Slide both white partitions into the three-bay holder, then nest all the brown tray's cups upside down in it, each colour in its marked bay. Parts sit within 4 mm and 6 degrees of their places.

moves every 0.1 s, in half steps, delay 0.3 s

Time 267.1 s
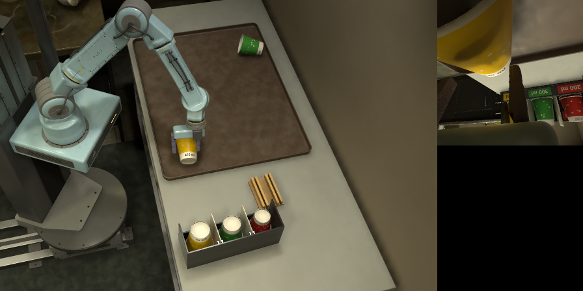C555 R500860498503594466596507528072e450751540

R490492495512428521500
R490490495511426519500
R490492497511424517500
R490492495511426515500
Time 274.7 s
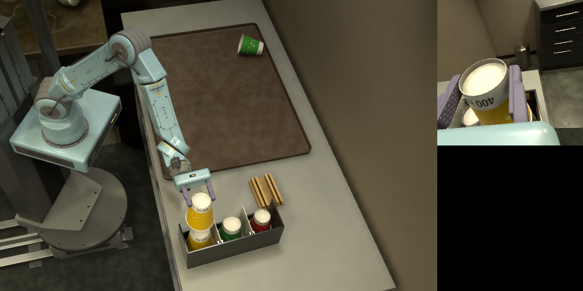C555 R498812412531499405405500469058e452753508

R502582496
R500578500
R500568500
R500552500
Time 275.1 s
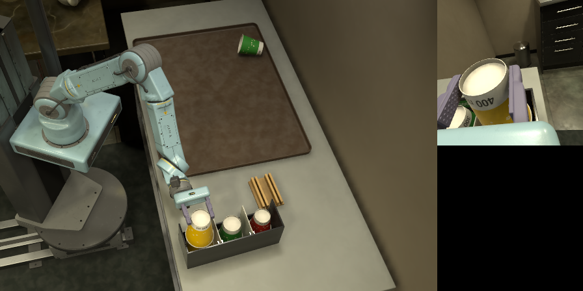C555 R498828408531499405405501469058e461764503

R500536500
R500518502
R500508502
R500502500
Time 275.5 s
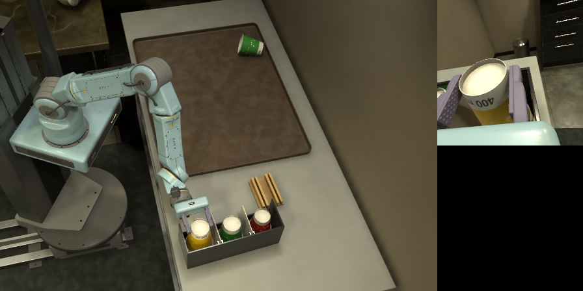C555 R498839408531498405405501469059e467773501

hold
hold
R500500500500500500505
hold
hold
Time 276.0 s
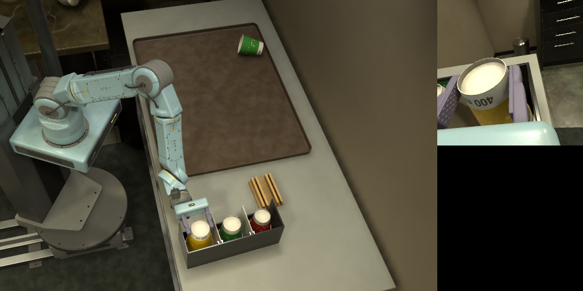C555 R499840408531499405405501469059e467774501

hold
R498496500
R496488498
R494474502
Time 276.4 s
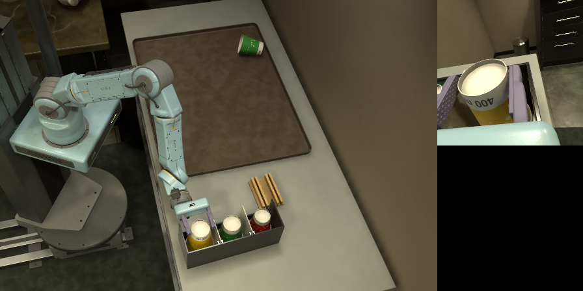C555 R499840408531499405405501469064e467774501

R493454513
R499446536
R507456572502498502500
R519474601504496504508
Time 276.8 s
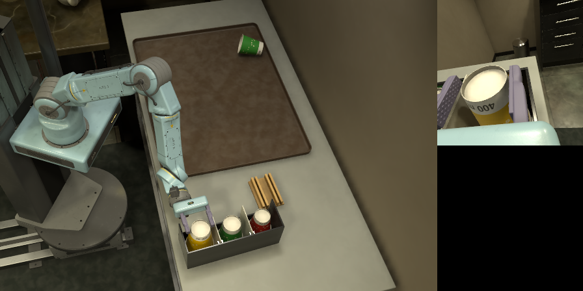C555 R497835409531499405405501469064e464769503

R527490618508494503500
R531504622512490505500
R533514624519484509500
R536516628523480512500
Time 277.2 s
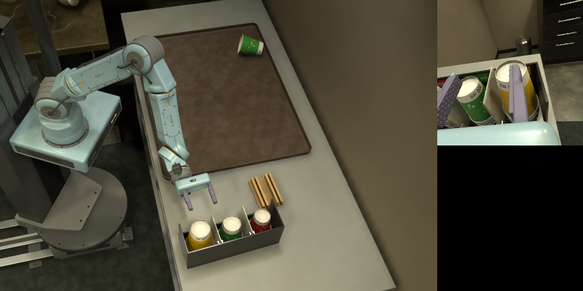C555 R501828429534503406406500466071e459759516

R533516626523478512500
R536518628523476512500
R533518626525478512500
R533516626525478512500
